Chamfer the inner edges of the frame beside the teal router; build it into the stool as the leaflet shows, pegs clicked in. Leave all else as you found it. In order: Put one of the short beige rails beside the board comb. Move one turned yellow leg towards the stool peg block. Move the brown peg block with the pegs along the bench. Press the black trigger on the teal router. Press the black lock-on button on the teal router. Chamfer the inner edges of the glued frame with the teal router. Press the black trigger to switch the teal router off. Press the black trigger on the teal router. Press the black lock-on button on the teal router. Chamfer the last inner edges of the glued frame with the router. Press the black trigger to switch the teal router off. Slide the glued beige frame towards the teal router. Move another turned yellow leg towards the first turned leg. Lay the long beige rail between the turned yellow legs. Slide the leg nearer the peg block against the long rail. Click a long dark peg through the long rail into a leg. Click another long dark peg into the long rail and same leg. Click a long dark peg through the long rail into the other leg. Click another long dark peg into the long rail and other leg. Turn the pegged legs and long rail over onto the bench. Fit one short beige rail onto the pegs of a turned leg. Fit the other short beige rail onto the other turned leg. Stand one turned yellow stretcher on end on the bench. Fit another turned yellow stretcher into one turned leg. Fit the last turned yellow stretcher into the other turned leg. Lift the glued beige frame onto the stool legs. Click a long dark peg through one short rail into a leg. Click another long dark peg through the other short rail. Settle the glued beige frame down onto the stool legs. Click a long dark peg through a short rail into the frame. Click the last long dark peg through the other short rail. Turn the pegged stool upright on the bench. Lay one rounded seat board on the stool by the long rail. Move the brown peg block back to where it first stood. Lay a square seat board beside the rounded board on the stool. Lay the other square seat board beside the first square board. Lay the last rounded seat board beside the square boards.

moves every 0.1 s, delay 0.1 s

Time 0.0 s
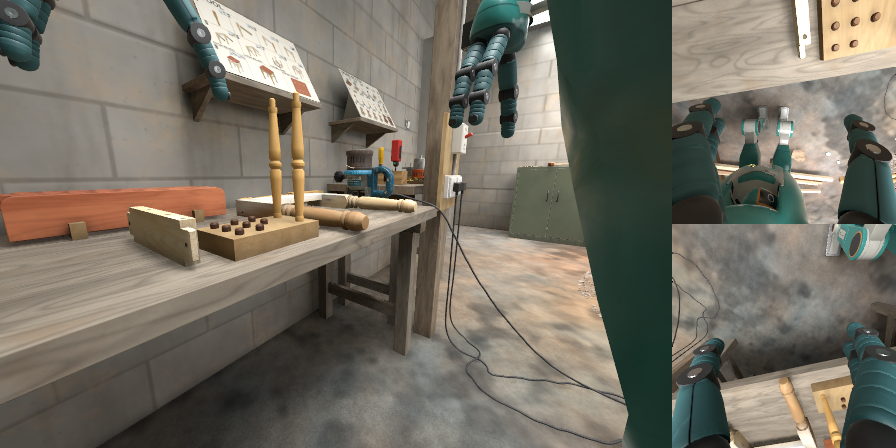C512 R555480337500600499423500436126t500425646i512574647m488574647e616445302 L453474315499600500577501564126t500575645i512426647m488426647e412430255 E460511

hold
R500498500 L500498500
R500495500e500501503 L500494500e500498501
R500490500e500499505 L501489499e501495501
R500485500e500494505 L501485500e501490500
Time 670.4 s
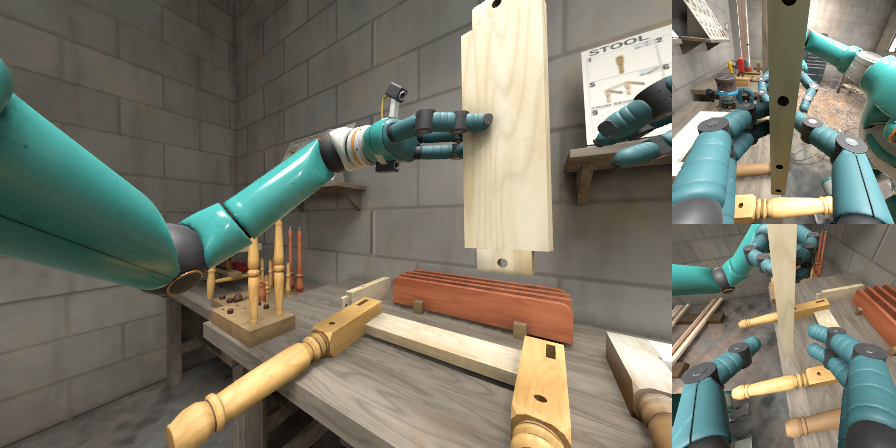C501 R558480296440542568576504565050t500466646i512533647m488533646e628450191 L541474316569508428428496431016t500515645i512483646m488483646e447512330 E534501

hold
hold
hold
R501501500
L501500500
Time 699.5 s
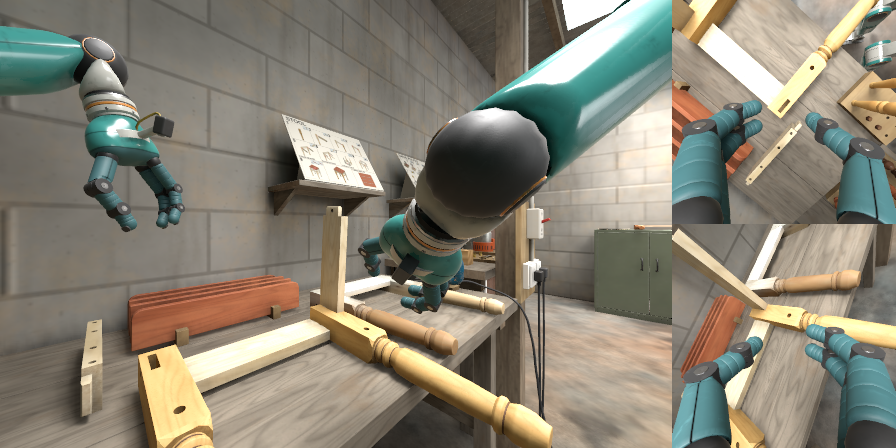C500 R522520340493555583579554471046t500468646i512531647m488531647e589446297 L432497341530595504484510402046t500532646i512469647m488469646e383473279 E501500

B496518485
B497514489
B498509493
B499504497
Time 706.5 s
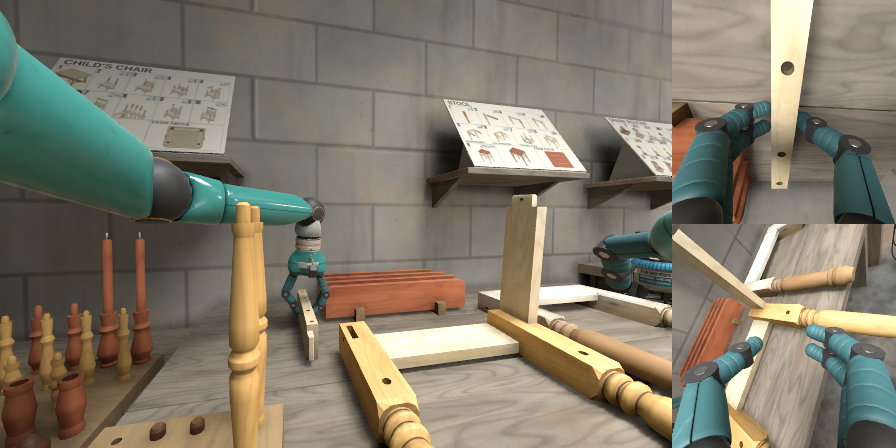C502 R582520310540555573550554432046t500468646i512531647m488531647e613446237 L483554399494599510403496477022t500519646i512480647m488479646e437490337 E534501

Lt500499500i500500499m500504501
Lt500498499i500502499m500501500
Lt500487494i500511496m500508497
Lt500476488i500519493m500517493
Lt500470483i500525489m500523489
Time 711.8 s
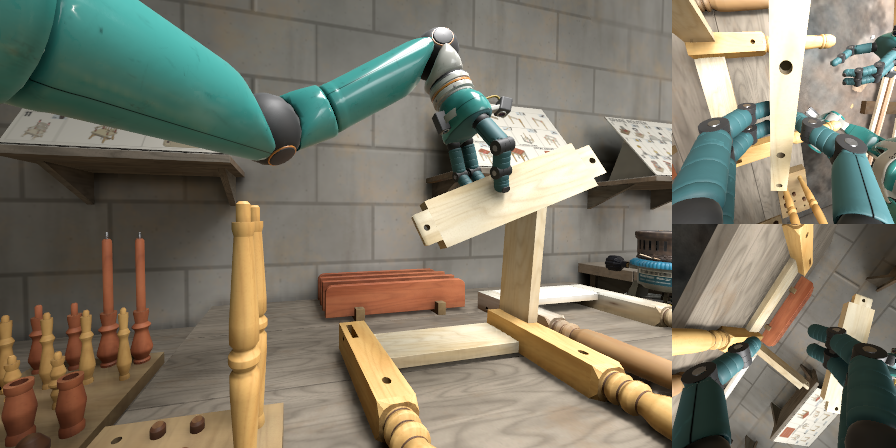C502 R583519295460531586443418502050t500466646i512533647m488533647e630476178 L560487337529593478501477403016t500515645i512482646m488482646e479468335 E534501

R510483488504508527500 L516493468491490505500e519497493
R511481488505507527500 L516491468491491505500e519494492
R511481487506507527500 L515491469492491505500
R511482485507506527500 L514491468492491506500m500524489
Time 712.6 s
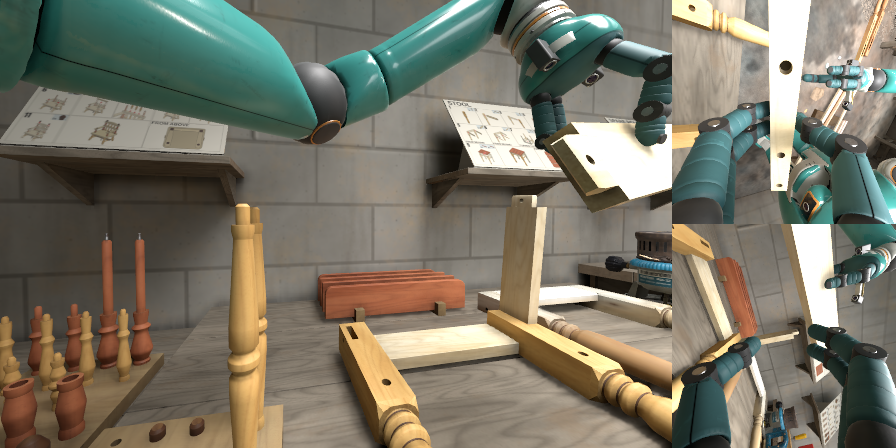C502 R594502282472484595521403490050t500466646i512533647m488533647e626475164 L573480308522590462534457417016t500515645i512482646m488482646e495463328 E534501

R511483479512503525500 L510495467493491509500
R509487483510502520500 L508496473494493507500
R507491487508501515500 L506496480496495505500
R504495493505501508500 L503498489498497503500
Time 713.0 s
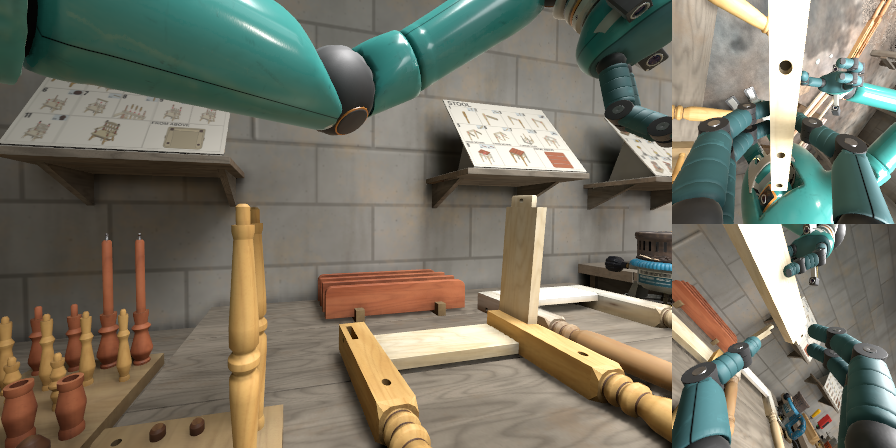C502 R599495273486461591553419473050t500466646i512533647m488533647e625476160 L578478294516588455550454427016t500515645i512482646m488482646e502462323 E534501

R501498498
hold
R500500501500500500500
hold
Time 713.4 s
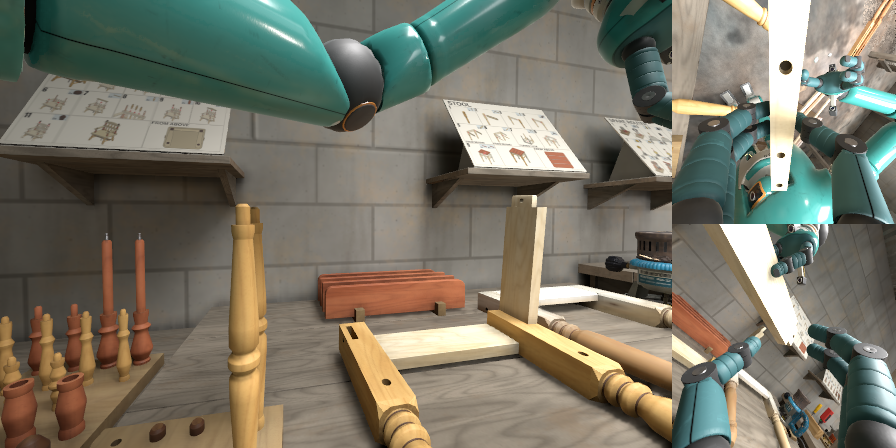C502 R601493271490456589558425469050t500466646i512533647m488533647e625477160 L578478291515588454553454429016t500515645i512482646m488482646e504461321 E534501

R500500500 B496499507
B489497519
B481495533
B475492546
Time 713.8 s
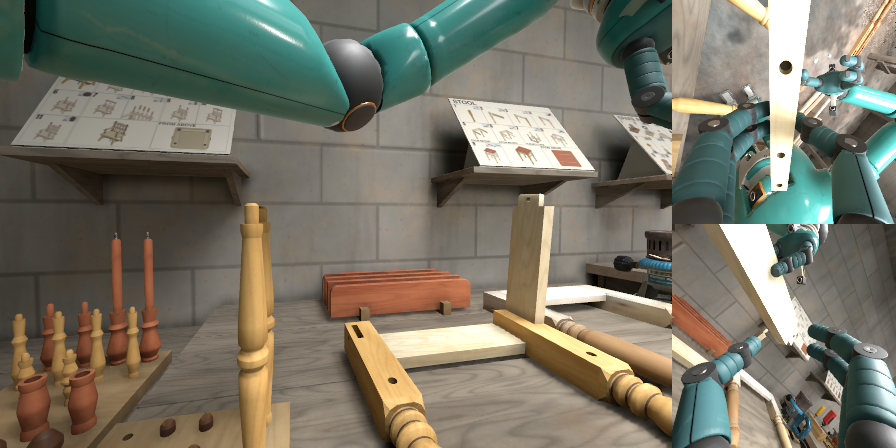C502 R601494271490456589559425470050t500466646i512533647m488533647e625477160 L578478291515588454553454429016t500515645i512482646m488482646e503461321 E534501

B469490557
B465488564
B462487569
B461487572
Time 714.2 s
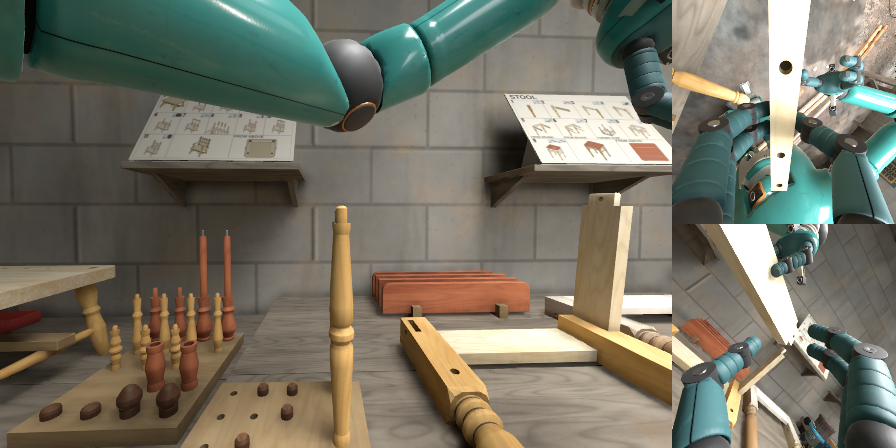C502 R601494271490456589558425469050t500466646i512533647m488533647e625477160 L578478291515588454553454429016t500515645i512482646m488482646e504462321 E534501

B460486573
L500499500 B462487570
B465488564
B470490556
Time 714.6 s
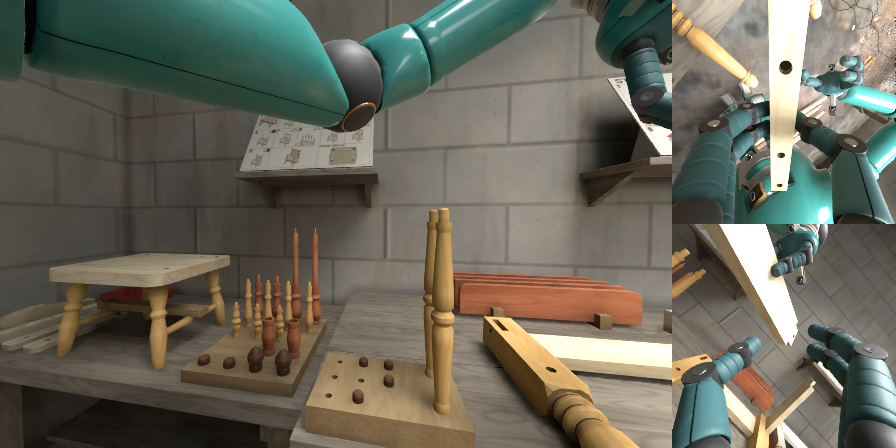C502 R601493271490456589558425469050t500466646i512533647m488533647e625478160 L578478291516588454553454429016t500515645i512482646m488482646e504462321 E534501

B475492547
Lt500474486m500524488 B481494535
B488496522
B495498509
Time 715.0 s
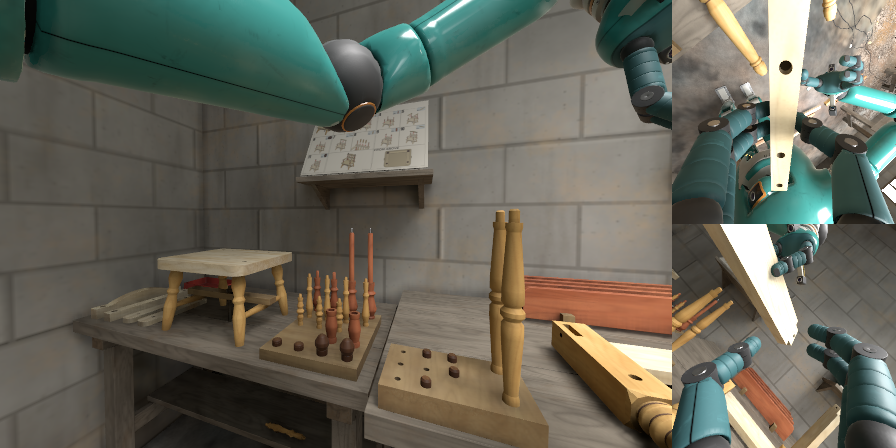C502 R601493271490456589558425469050t500466646i512533647m488533647e625477160 L578478291516588454553454429016t500515645i512482646m488482646e504462322 E534501

hold
hold
hold
hold
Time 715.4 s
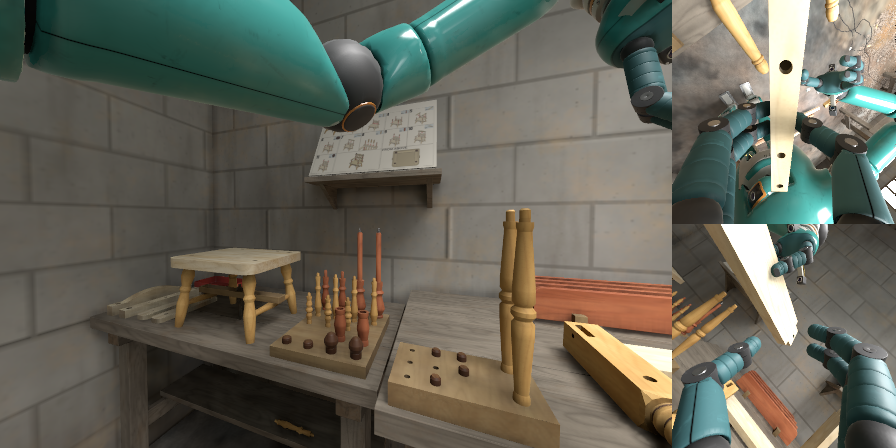C502 R601494271490456589558425470050t500466646i512533647m488533647e625477160 L578478291515588454553454429015t500515645i512482646m488483646e503461321 E534501

R502508505495500495500 L501500499498499500500
R505517512489501490500 L502500498496499499500
R508525518484502485500 L502501497494499499500
R509530519480501483500 L502500497494498499500
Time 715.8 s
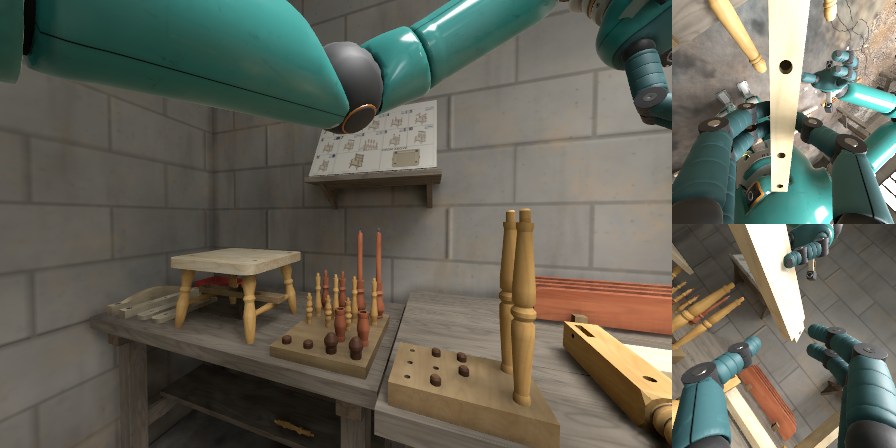C502 R602497274488464593552418475050t500466646i512533647m488533647e625476160 L579478290516586452554451431015t500515645i512482646m488483646e504462321 E534501

R512533518478501482500 L503500497493497498500
R512534517478501482500 L503500497493497498500
R510535515477499483500 L503500497493498499500
R506534513477497486500 L503499497493498499500
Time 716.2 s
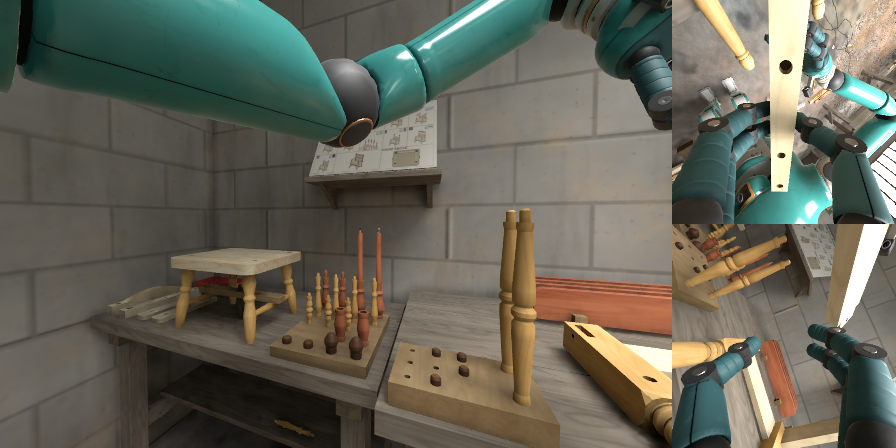C502 R606512283484498599528404503050t500466646i512533647m488533647e626474162 L580478289520580444555444438015t500515645i512482646m488483646e503466323 E534501

R495526510481494492500 L504499497493497499500
R482515507488491499500 L503499498493497499500
R474497504498491507500 L503499498492497499500
R469481501508492514500 L503499498492497499500
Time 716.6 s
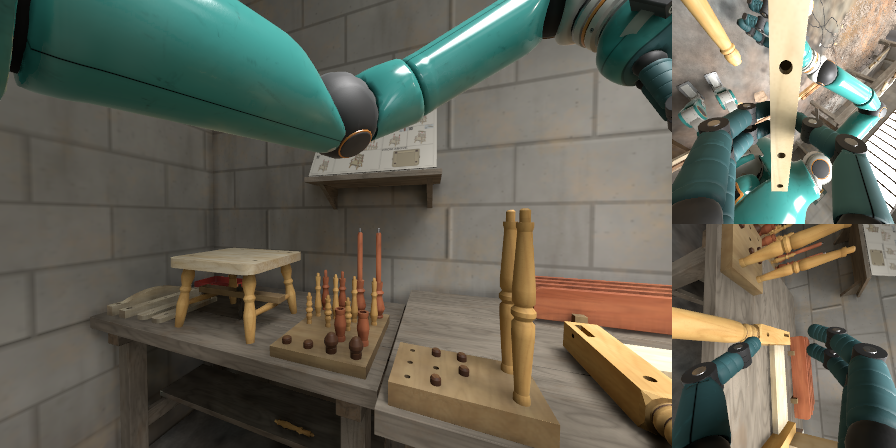C502 R604524288477526594515406530050t500466646i512533647m488533647e627476167 L582478287523574437556437447015t500515645i512482646m488483646e502470323 E534501

R473470496515494517500 L503498498493498499500
R482464491519498518500 L503498498494498499500
R494462485521502518500 L503499499493497499500
R503463481522506517500 L503498499493497499500
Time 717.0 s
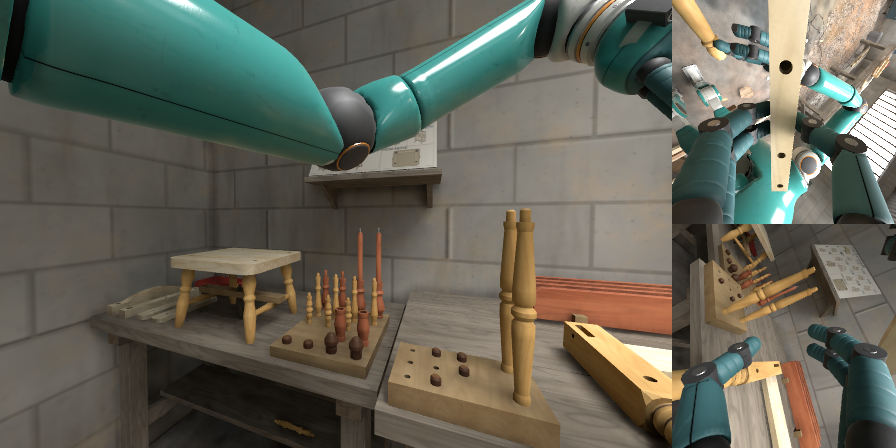C502 R592511286465501594535407514050t500466646i512533647m488533647e627475167 L583477286526566430557431456015t500515645i512482646m488483646e502473323 E534501

R511468477522510516500e497503491 L503498500493497499500
R517472474521512515500e498500492 L502497499494497499500
R515477478516510511500e498500492 L502493497496498499500
R510481484511507506500e498499493 L502491496
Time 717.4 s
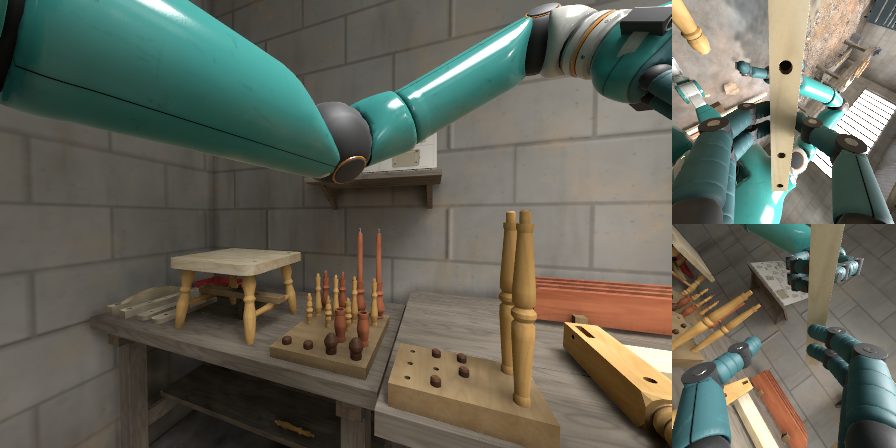C502 R597497276482464592555419480050t500466646i512533647m488533647e626476163 L585476286531558425558426467015t500515645i512482646m488483646e501477324 E534501

R506489491506504502500e499498497 L501492497500500499500
R502496497 Lt500474487
hold
hold
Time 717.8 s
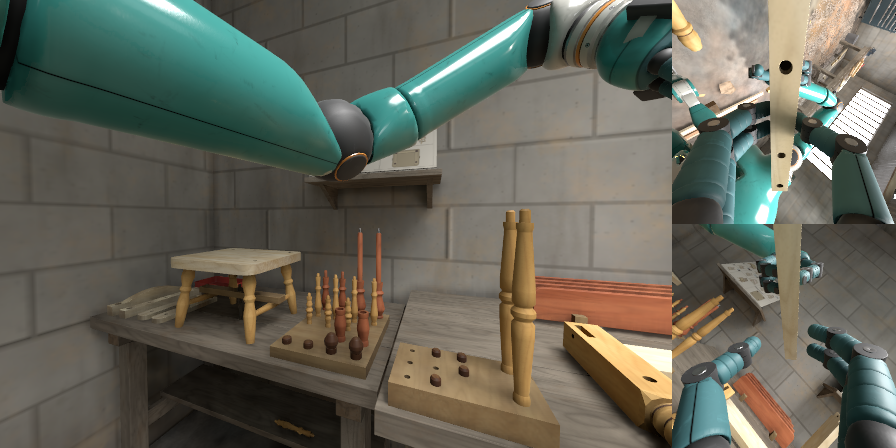C502 R600491271490454588558425468050t500466646i512533647m488533647e625475161 L585474285532557424558425468015t500515645i512482646m488483646e501476324 E534501

E498500
E482499
E453498
E420497
E392497
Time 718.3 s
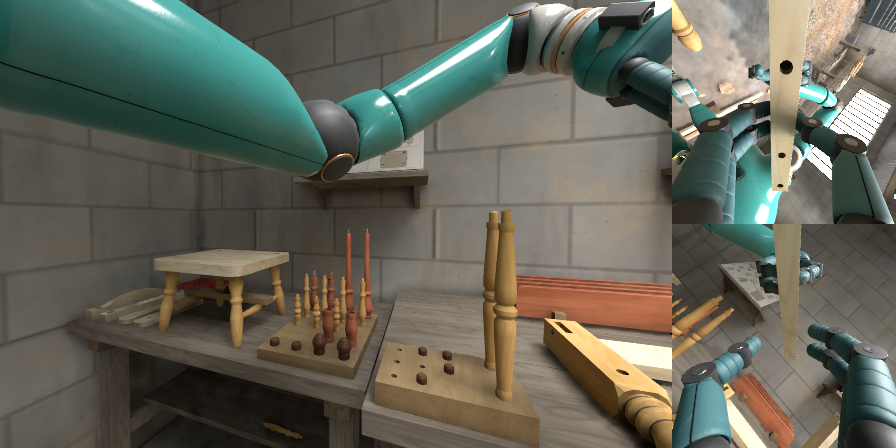C501 R596491278483454587560425472050t500466646i512533647m488533647e630475171 L580474291537557427560425472016t500515645i512482646m488483646e494476323 E530501

E377497
E377496
E394497
E426498
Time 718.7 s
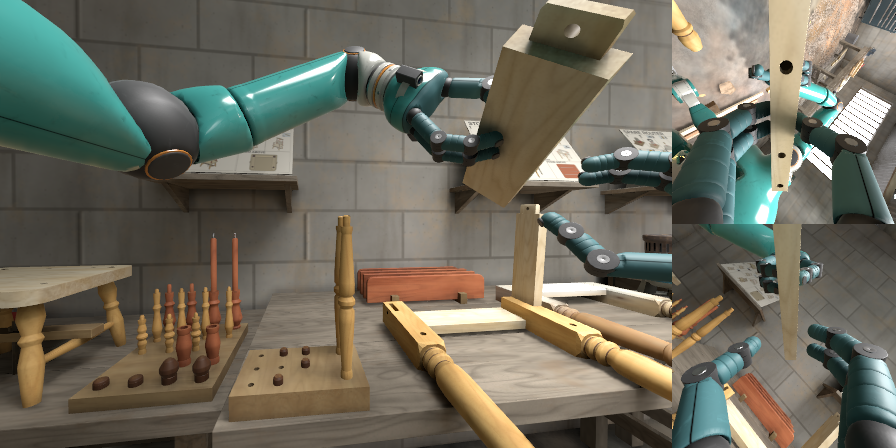C501 R560491317444454569566425504050t500466646i512533647m488533647e641475238 L540474320568557453566425504016t500515645i512482646m488483646e448477308 E502500

hold
hold
hold
hold
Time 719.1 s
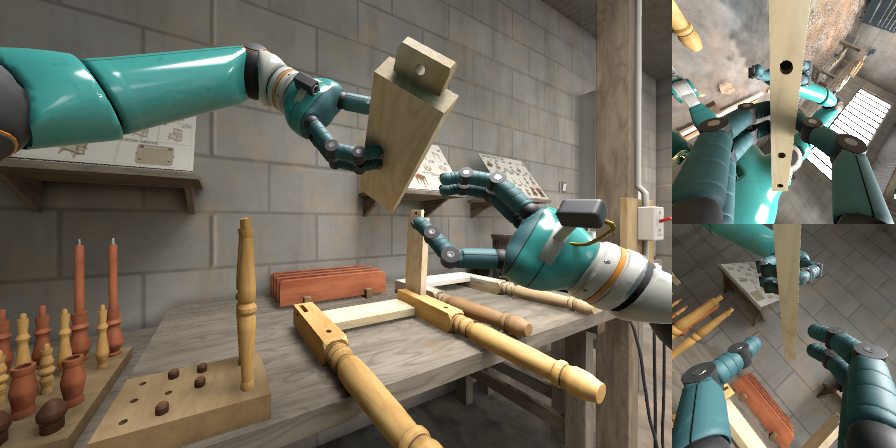C500 R535492329428454553563425520050t500466646i512533647m488533647e633476273 L515474327577557472563425520016t500515645i512482646m488483646e430477292 E487500

hold
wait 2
R496495504
R491490508
R487487511500500499500
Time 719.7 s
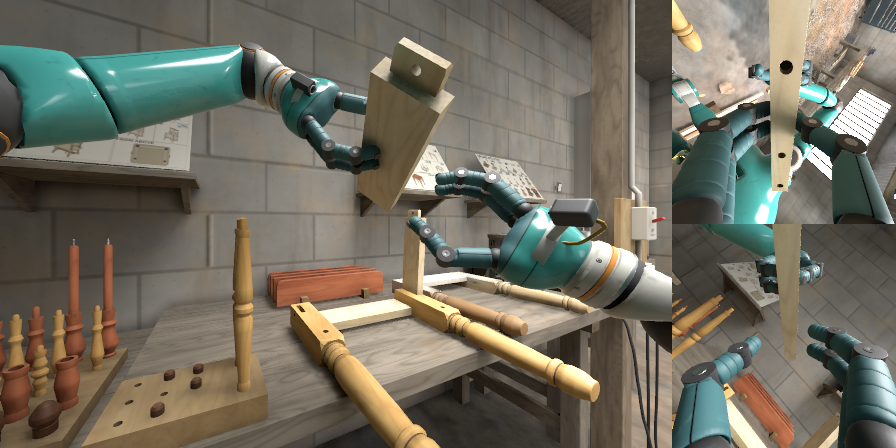C500 R534491330428454552563425521050t500466646i512533647m488533647e633476274 L515474327577557472563425521016t500515645i512482646m488483646e429477292 E487500

R486487512
R487489510500499499500
R489492508
R490494507
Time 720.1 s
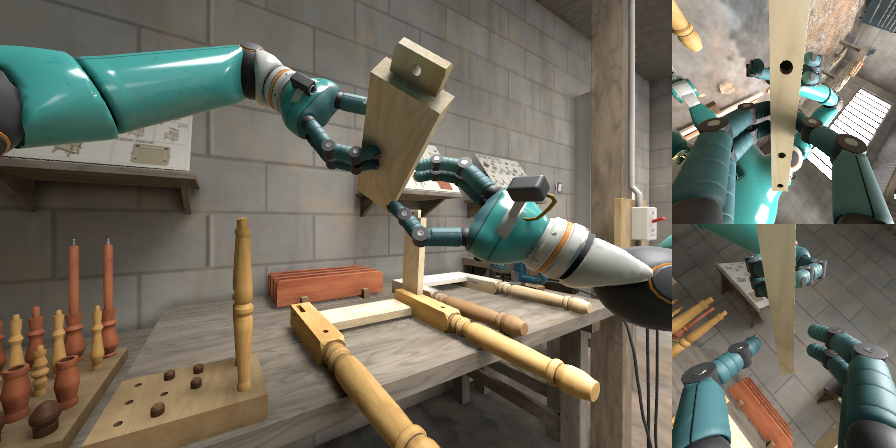C500 R528485334427455552562424521050t500466646i512533647m488533647e631477277 L515474327577557472563425521016t500515645i512482646m488483646e429477292 E487500

R491494506
R492495505
R494496504
R497498502
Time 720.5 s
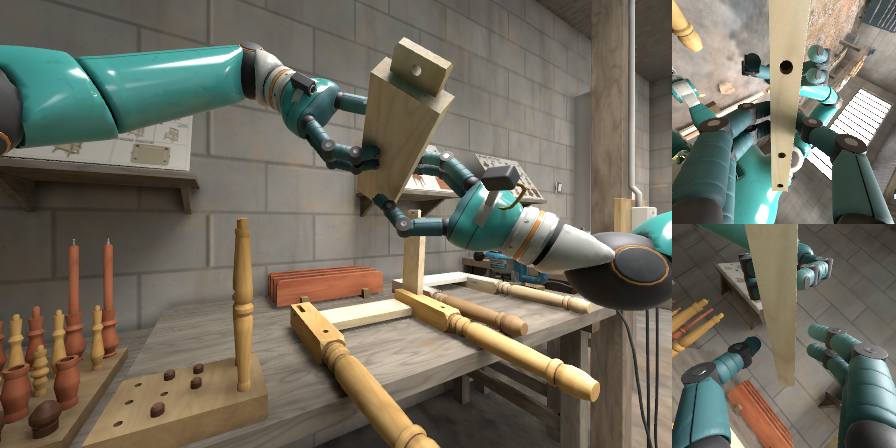C500 R524483337427455552561424521050t500466646i512533647m488533647e630480279 L515474327577557472563425521016t500515645i512482646m488483646e429477292 E487500

hold
R500500500
hold
Rt500504500i500495500m500496500
Rt500505500m500495500
Rt500505500i500494500m500495500
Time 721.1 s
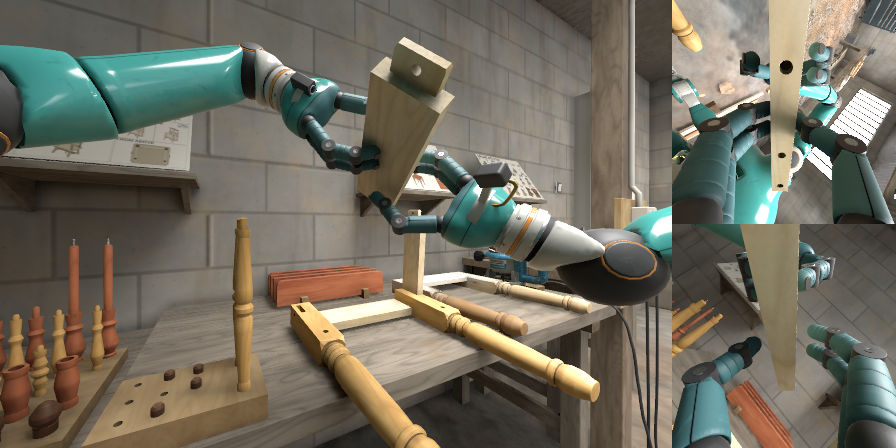C500 R524482338427455552561424521046t500468646i512531647m488531647e629480280 L515474327577557472563425521016t500515645i512482646m488483646e429477292 E487500

Rt500505500i500494500m500495500
Rt500505500i500494500m500495500
Rt500505500i500494500m500495500
Rt500505500i500494500m500495500
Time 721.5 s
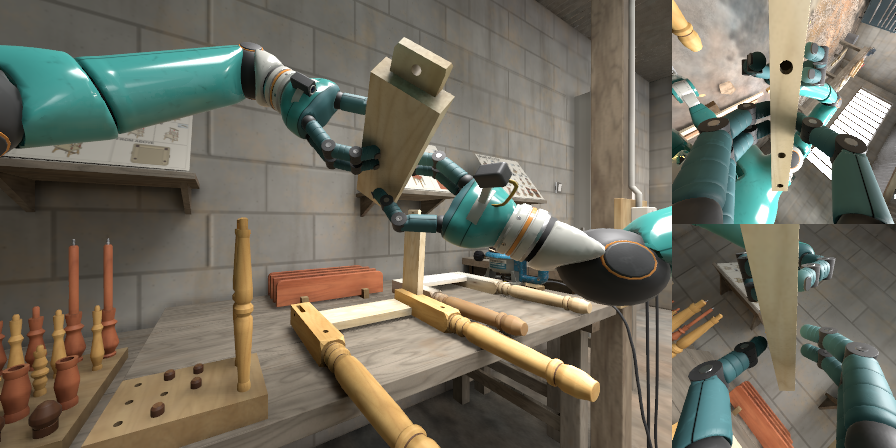C500 R524482338427455552561424521034t500474646i512524647m488525647e629480280 L515474327577557472563425521016t500515645i512482646m488483646e429477292 E487500

Rt500505500i500494500m500495500
Rt500505500i500494500m500495500
Rt500505500i500494500m500495500
Rt500505500i500499499m500495500
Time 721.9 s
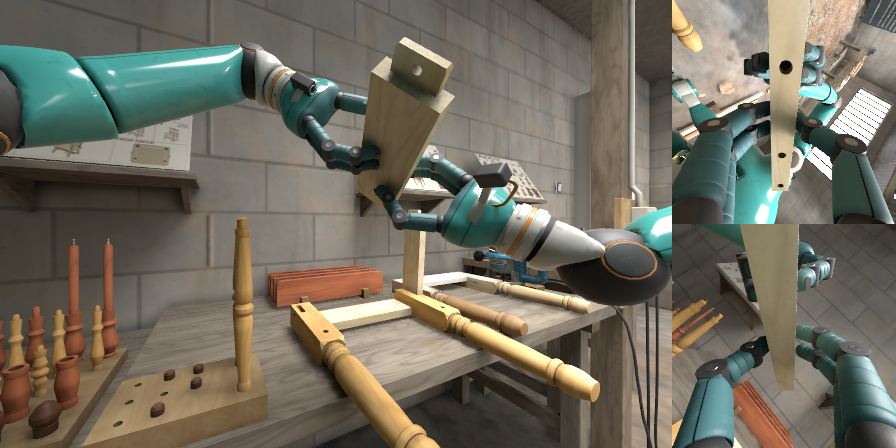C500 R524482338427455552562424521022t500480646i512519647m488519647e629480280 L515474327577557472563425521016t500515645i512482646m488483646e429477292 E487500

Rt500503500i500500499m500495500
Rt500505498i500494498m500496499
Rt500516493i500484495m500488495
Rt500526486i500476490m500480490
Rt500529484i500475489m500477489
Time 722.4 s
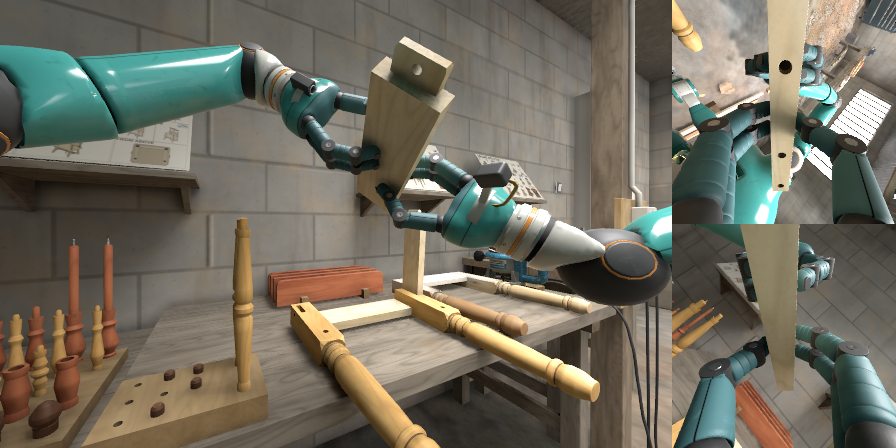C500 R524482338427455552562424521017t500483645i512517647m488516646e629480279 L515474327577557472563425521016t500515645i512482646m488483646e429477292 E487500

Ri500475489m500478490
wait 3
Lt500487495i500513495m500513495
Lt500500499i500501500m500501500
Lt500501500i500499500m500499500
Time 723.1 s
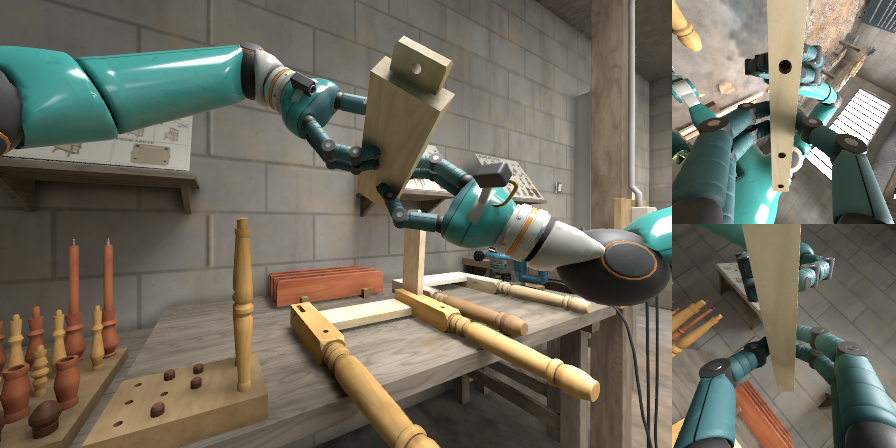C500 R524482338427455552562424521016t500483645i512516646m488516646e629480280 L515474327577557472563425521016t500516645i512482646m488482646e429477292 E487500

Lt500502500i500498500m500498500
Lt500503500i500497500m500497500
Lt500510500i500493499m500493499
Lt500515500i500486499m500485499
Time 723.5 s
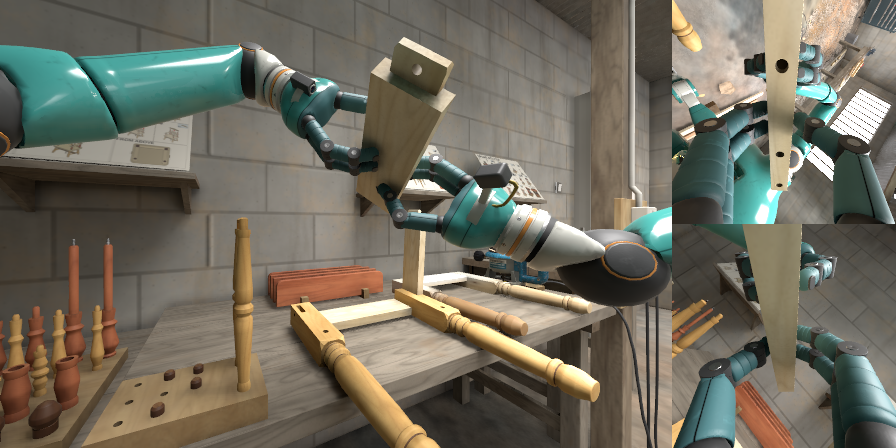C500 R524482338427455552562424521016t500484645i512516646m488516646e629480280 L515474327577557472563425521024t500519645i512478647m488478646e429477292 E487500

Li500489499m500487500
Li500494500m500494500
hold
Li500501500m500502500
hold
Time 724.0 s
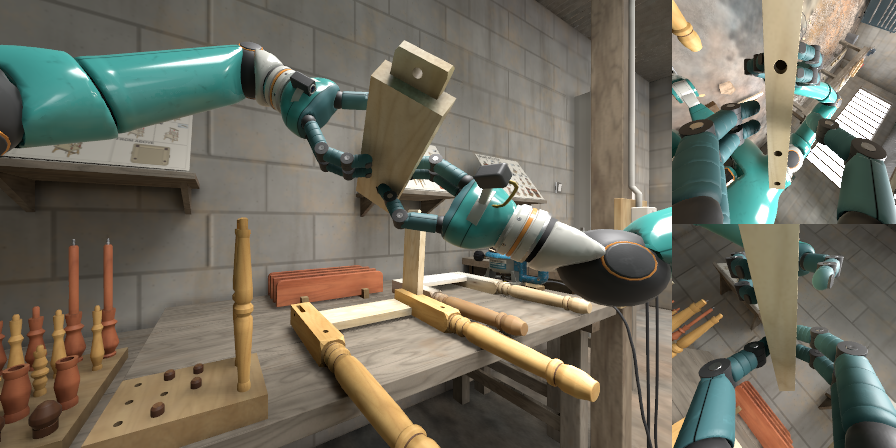C500 R524482338427455552561424521016t500483645i512516646m488516646e629480280 L515474327577557472563425521048t500533645i512467646m488468646e429477292 E487500

Li500501500
hold
L499500500
L497498501
L492494503
L485489505
L481486506
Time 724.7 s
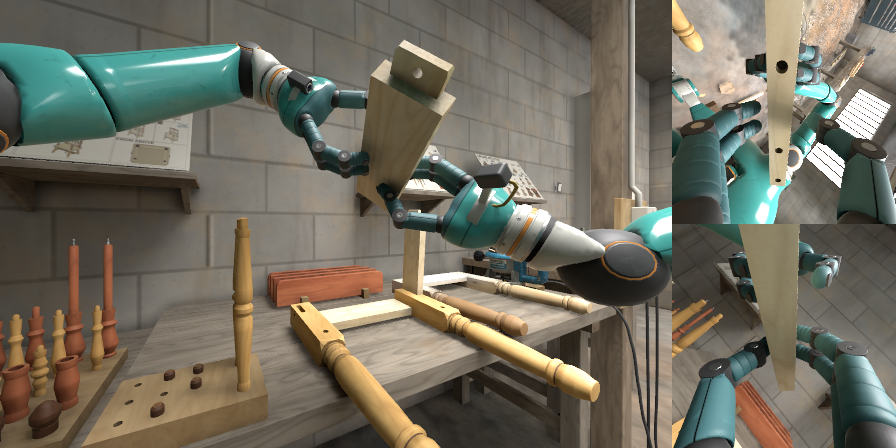C500 R524482338427455552561424521016t500483645i512516646m488516646e629480280 L513473328577557472563425521048t500533645i512468646m488468646e429476292 E487500

L480485507
L482486507
L486489505
L491493503
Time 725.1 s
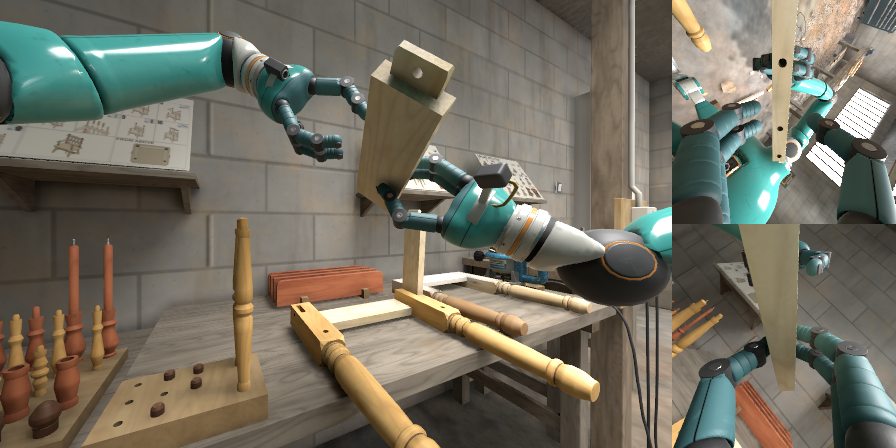C500 R524482338427455552561424521016t500483645i512516646m488516646e629480280 L505467331578557472563425521048t500533645i512468646m488468646e427471291 E487500

hold
hold
hold
L500500500
hold
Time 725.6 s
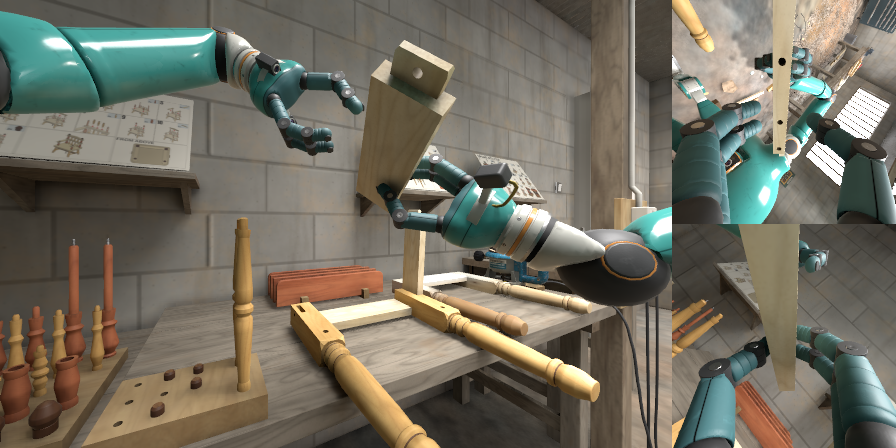C500 R524482338427455552561424521016t500483645i512516646m488516646e629480280 L502465332577557472563425521048t500533645i512468646m488468646e426470291 E487500

Re501504498
Re502511495
Re502514494
Re502516493
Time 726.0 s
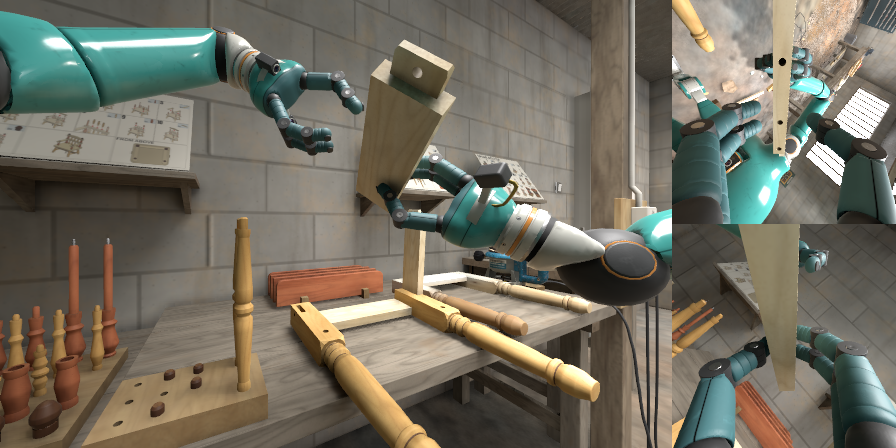C500 R524482338427455552561424521016t500483645i512516646m488516646e630482278 L502465332577557472563425521048t500533645i512468646m488468646e427469291 E487500

Re502518492
R499499500501500500500e501518493
R497502502501500497500e501515494
R493508506503499491500
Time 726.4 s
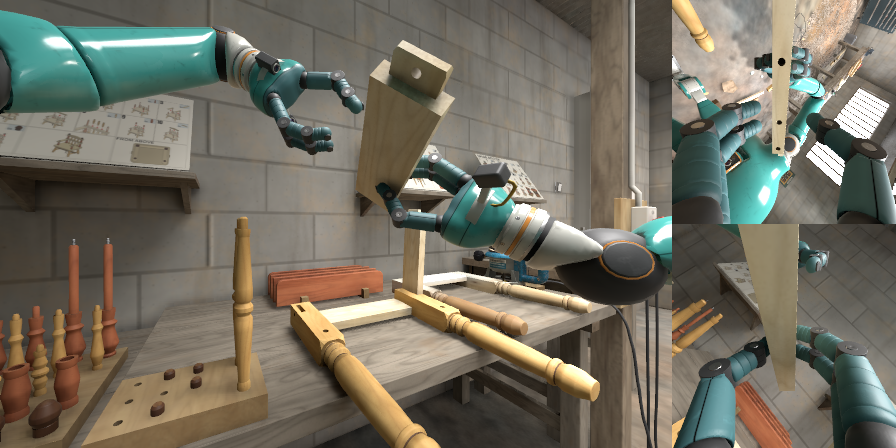C500 R523482338427455551561423520016t500483645i512516646m488516646e631490275 L502465332577557472563425521048t500533645i512468646m488468646e427469291 E487500

R489516511505498484500
R487523518506499477500
R489527524506500473500
R495530529505501472500
